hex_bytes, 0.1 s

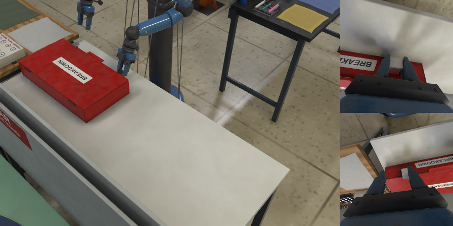R -458 1136 1769, -20 96 -22, 74 0 -68, 60. L -226 1255 1503, -28 91 -32, 76 0 -65, 34. Base. Camera 1305, 2 72 69, 100 -3 0

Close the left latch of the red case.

8008008008008008005C17E87FE7DB800800800B0E800800800
